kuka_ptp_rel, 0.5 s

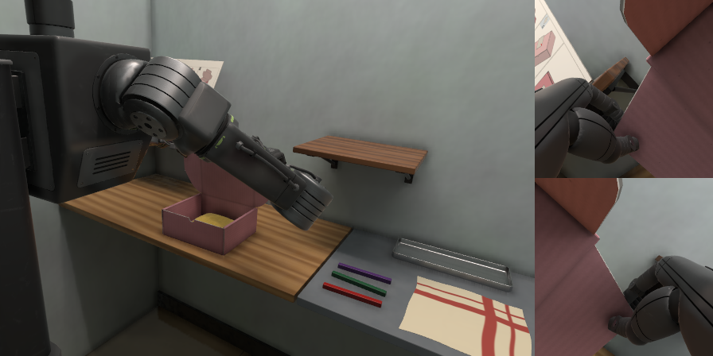R joints 43 37 -57 106 -8 -66 69, 624 -154 236, 54 -5 -84, 84 -7 54, 0, tips 12 32 104, 17 44 105, 4 45 105, -10 40 102, -23 42 92. L joints 53 47 -69 103 -2 -54 78, 638 194 235, 54 0 -84, -84 -1 -54, 0, tips 12 -34 104, 18 -46 105, 4 -47 106, -10 -41 102, -23 -43 92. Torso joints 822. Base. Camera -333 -563 528, 87 39 -29, 42 -90 7

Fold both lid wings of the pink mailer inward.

R: PTP_REL {A1 -15.52, A2 -13.63, A3 23.16, A4 0.68, A5 -4.84, A6 2.64, A7 -21.45}
R: GRIP(0.0)
L: PTP_REL {A1 -0.23, A2 -0.09, A3 0.08, A4 0.97, A5 -0.25, A6 -1.95, A7 0.34}
